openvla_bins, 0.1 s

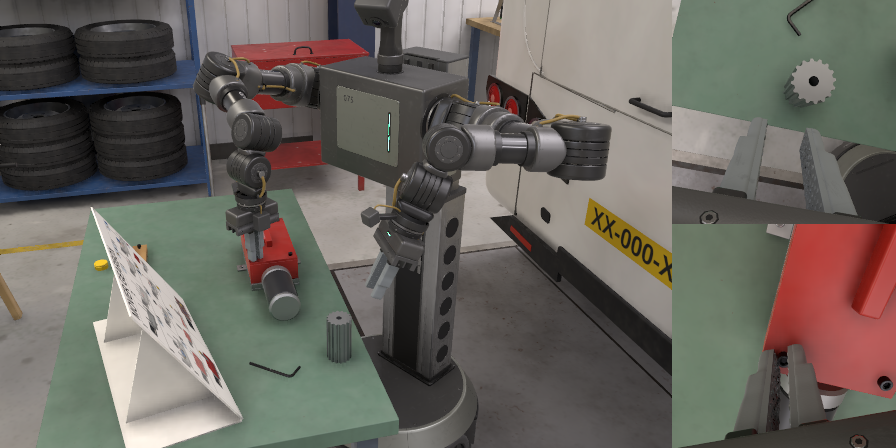R -183 68 1449, 1 89 45, 74 -31 60, 8. L 72 116 1174, -40 86 32, -24 -43 87, 27. Base. Camera 1633, -1 -90 -45

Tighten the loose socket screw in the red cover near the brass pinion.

128 128 128 128 166 147 0 128 128 128 128 128 128 62 128 128 128
